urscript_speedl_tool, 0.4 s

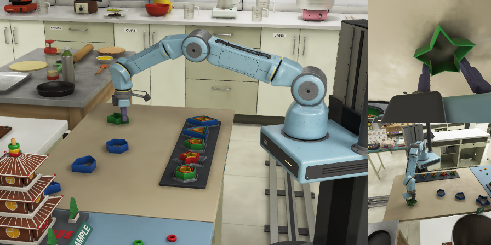R -232 703 1888, 0 100 0, -22 0 98, 51. Base. Camera 1527, 0 36 93, 100 0 0

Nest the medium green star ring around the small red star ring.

speedl(in_tool([0.000, 0.000, 0.000, 0.00, 0.00, 0.00]), a=5)
rq_move(92)
set_base([0.000, 0.000, 0.000])
